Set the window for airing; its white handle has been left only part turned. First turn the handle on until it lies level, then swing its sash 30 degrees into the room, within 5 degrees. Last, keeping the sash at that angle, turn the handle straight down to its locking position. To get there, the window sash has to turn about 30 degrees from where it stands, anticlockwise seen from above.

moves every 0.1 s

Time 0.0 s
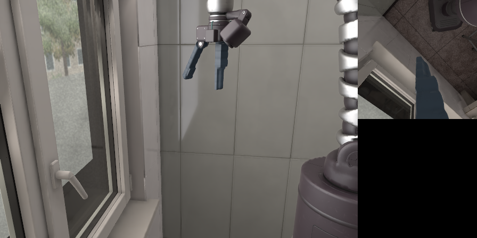C516 R531541471500600499573500432116e579454440

R501499499500500500493
R497502495500501502500
R490506487500501504486
R481511477500501507500
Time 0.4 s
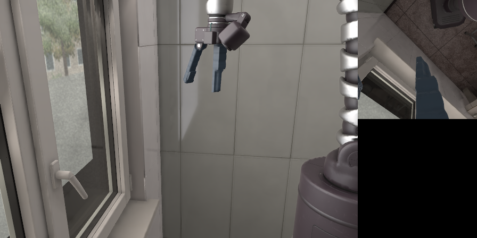C516 R527543468496600500572503431102e580454439

R472516468500502510493
R467519464500503512500
R466520462499504513493e500507476
R465518463499503513500
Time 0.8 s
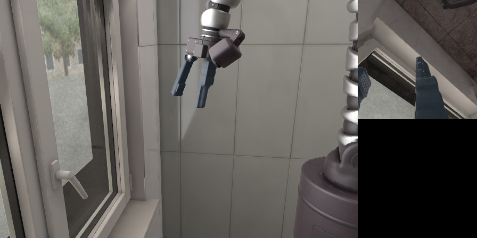C516 R512552452480598500568513428088e579456430

R466518463500503513493
R466518462499503514500
R466519462499503514493
R466518463499503514500
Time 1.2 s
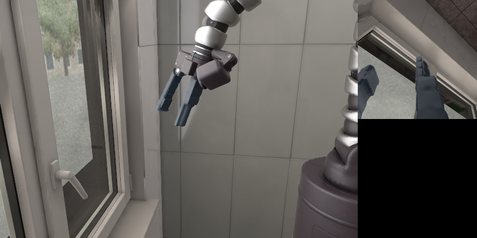C516 R497561436464593501561524425074e577461421

R466518463499503514494e492515477
R466517463499503513500
R466518464500503513495
R465517463500502514500
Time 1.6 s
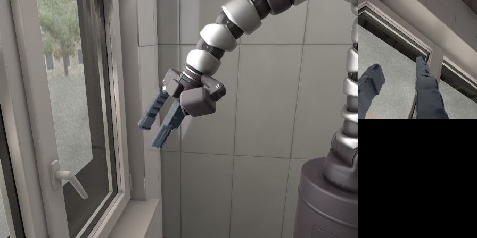C516 R481570420448586502553534422063e571468410

R466517463499502514500
R467517463499503514500
R467517463499503514500
R466516462499502514500
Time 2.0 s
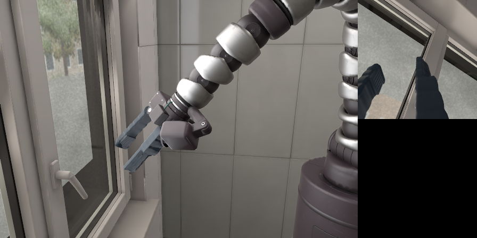C516 R466579403434575504542542419063e562477398

R466516463499502513500
R473514469500502511500
R482508479500501509500
R491502489
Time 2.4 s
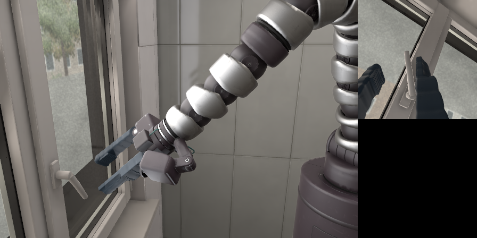C516 R455585392425566507534547418063e555489384

R498498496
hold
hold
hold
hold
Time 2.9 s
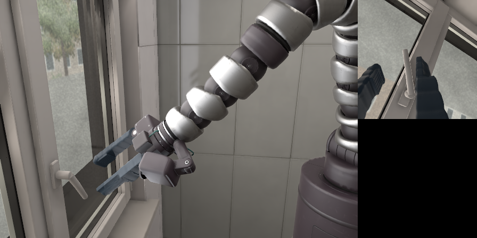C516 R455585391425565506534547418063e554489384

hold
R502497500
R503496500
hold
hold
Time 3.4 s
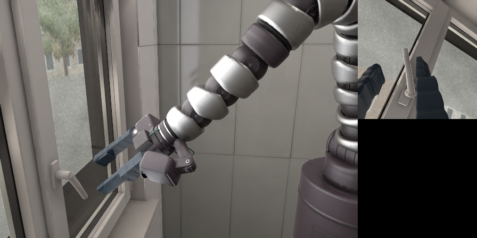C516 R455584391425565506534547418063e555489384

hold
R501498501
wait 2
Re501501501
hold
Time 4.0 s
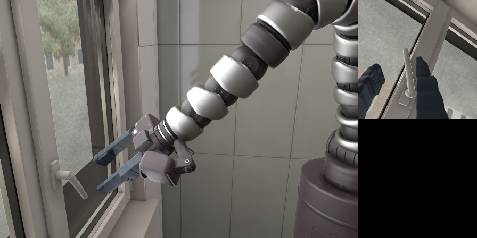C516 R455585391425565506534547418063e555489385

Re503503499
Re504504498
Re505506498
Re505506498
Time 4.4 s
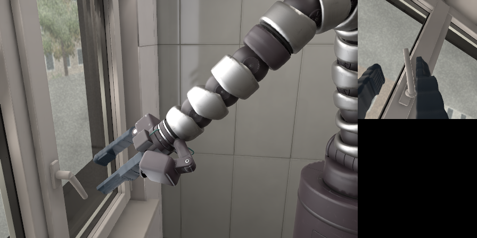C516 R455584391424565506534547418063e557490384

Re506506498
Re506507498
R501498501e506508497
R501498501500501501500e507509497
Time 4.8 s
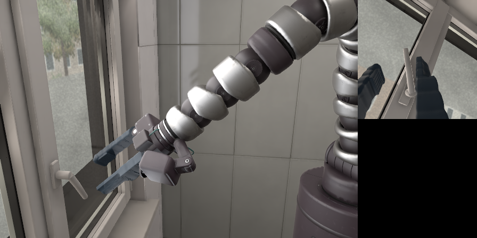C516 R455584391424565506534547418063e559493384

Re507509497
R502498501e508510498
Re508511498
Re508512498
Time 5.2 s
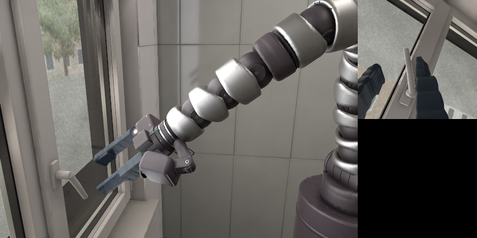C516 R455584392424565506533547418063e563498383

Re508512498
Re507513498
Re507514498
Re507515498
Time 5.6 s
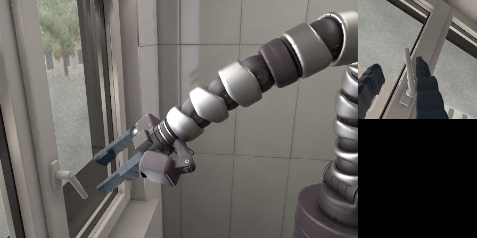C516 R455584391424565506533547418063e566503382

Re507515499
R501498501499500500500e506515500
Re506515500
Re505514500
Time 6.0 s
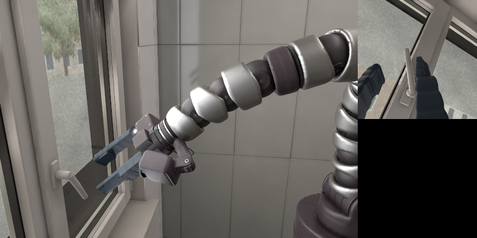C516 R455584391424565506534546418063e570510381

Re504514500
Re504514501
Re503514501
R501499500e503514501
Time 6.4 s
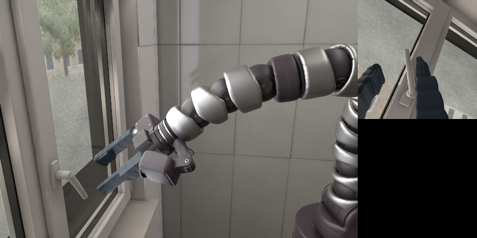C516 R455584391424565506534546418063e572516381

Re503513501
Re502513502
Re502513502
R501498500e502513502
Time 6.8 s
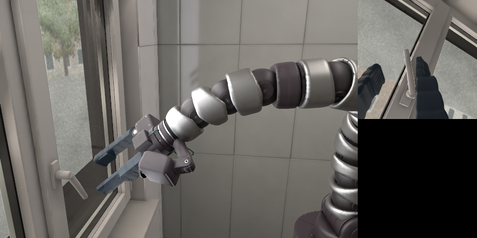C516 R455584391424565506534547418063e573522382

Re502512503
Re501513503
Re501514503
R500498500e500514503
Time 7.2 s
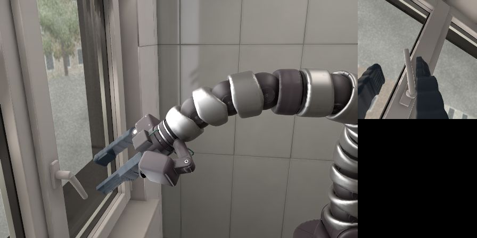C516 R455584391424565506534547418063e574528383

Re500513503
R501499500e500513504
Re500514504
Re499514504
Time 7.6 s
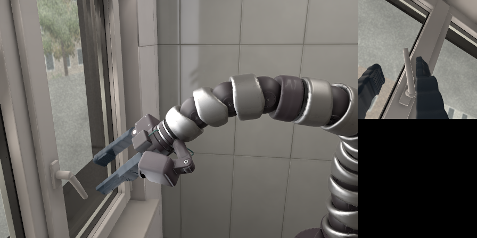C516 R455584391424565506534547418063e574533384

Re499514505
R501499500e498514505
Re498514505
R501499500e497514506
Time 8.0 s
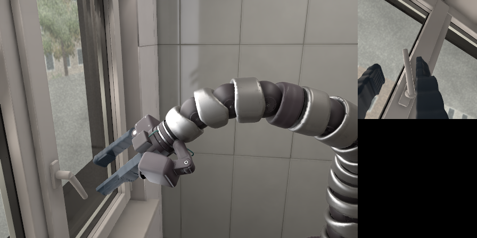C516 R455584391424565506533547418063e574540386

Re497514507
Re497512506
Re497510505
R501498499e497509505
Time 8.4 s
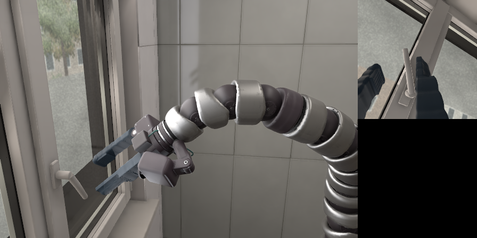C516 R455584391424565506533547418063e573545388

Re497509505
Re497508505
Re497507504
hold
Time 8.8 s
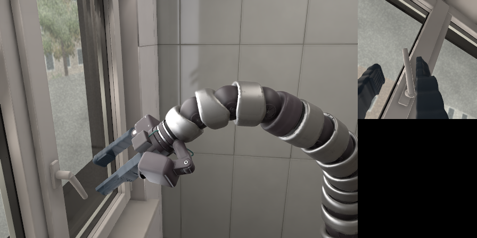C516 R455584391424565506533547418063e572549390

R501500500e497506503
Re497507503
hold
hold
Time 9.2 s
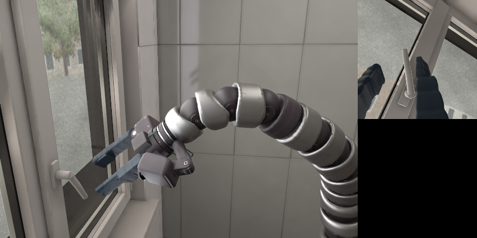C516 R455584392424565506533547418063e571551391

Re498502502
hold
hold
hold
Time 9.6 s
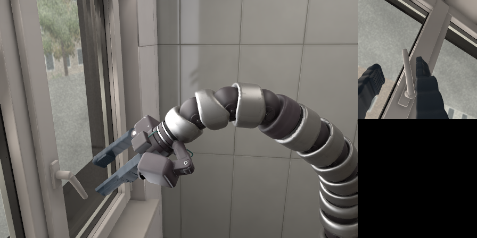C516 R455584392424565506533547418063e570552392

hold
R494503501500501504494
R485507503499502508488
R476514507499503512500
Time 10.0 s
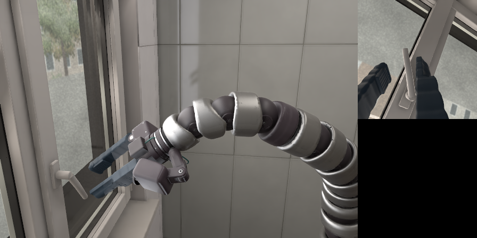C516 R450587392420559507529548417051e571553390

R471516510499504516494
R472516510500505515500
R477513508501504512494
R484509505500502507500
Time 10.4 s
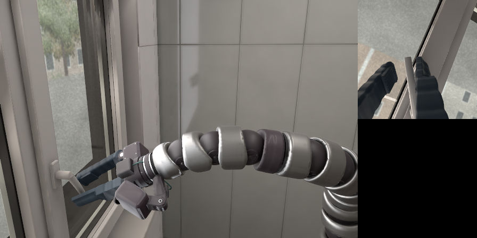C516 R438594395411544511516552416039e568562384

R491506504500501503486
R496500505
R499497505500500501500
R501496504
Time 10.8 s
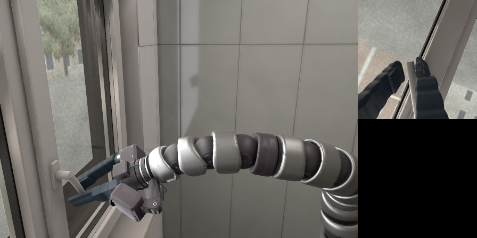C516 R436595397410543511514552416025e566563385

hold
hold
R501498500500500500476
hold
hold
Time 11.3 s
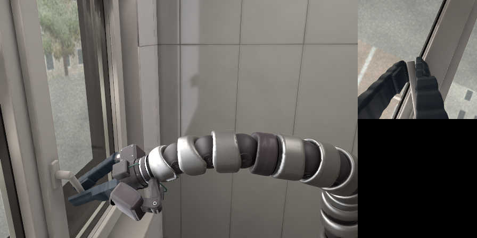C516 R436594397410543511515552416014e566563385

hold
hold
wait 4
R502497503503500500500
R503496507507500499500
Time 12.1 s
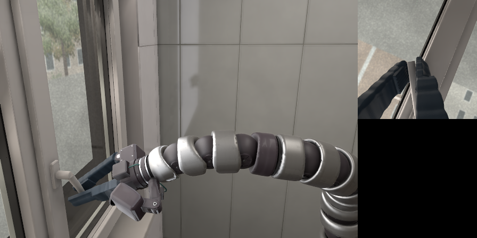C516 R436595397411543512515553417013e566563385

R504492512513500498500
R504488516518500498500
R505485519520500498500
R505483520521500498500
